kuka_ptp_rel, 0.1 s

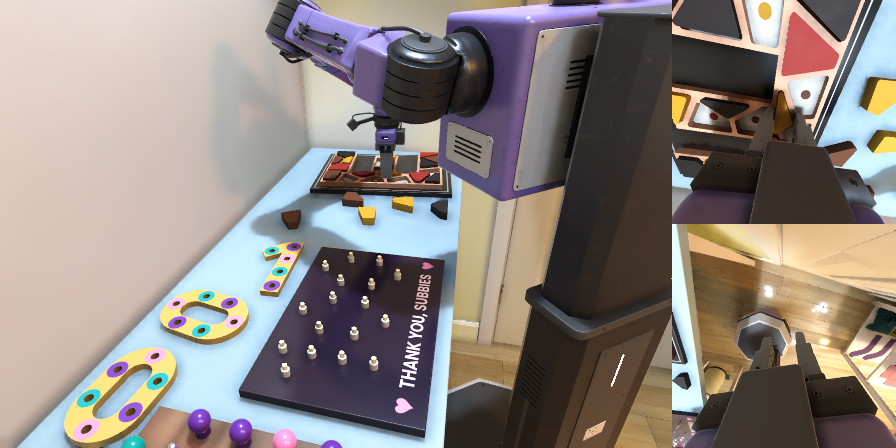R joints 163 0 -21 134 20 -35 -9, 353 -349 143, 0 0 -100, -21 -98 0, 33. L joints 107 22 53 98 -58 -68 -38, 479 80 42, 0 0 -100, -83 55 0, 29. Torso joints 742. Base. Camera -458 569 473, 82 -29 -49, -37 -93 -6

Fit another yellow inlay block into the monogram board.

L: PTP_REL {A1 1.26, A2 0.78, A3 0.06, A4 1.94, A5 0.26, A6 -0.39, A7 -0.29}
